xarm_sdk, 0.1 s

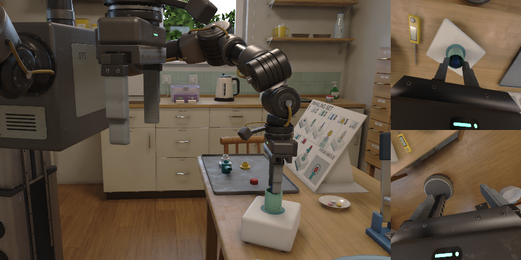R 388 -417 360, 0 0 -100, 0 -100 0, 110. L 596 -11 135, 0 0 -100, -13 99 0, 33. Base. Camera 525 -812 442, -16 96 -21, 99 16 1
right.set_servo_cartesian([388.5, -417.0, 360.2, -179.9, 0.0, 0.0])
right.set_gripper_position(850)
left.set_servo_cartesian([595.7, -11.0, 135.3, -179.9, -0.2, -172.5])
left.set_gripper_position(258)
base.move(0.0, 0.0, 0.0)

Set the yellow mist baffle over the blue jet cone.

right.set_servo_cartesian([388.3, -416.8, 360.3, -180.0, 0.0, 0.0])
left.set_servo_cartesian([595.0, -11.2, 141.2, -179.9, -0.1, -172.5])
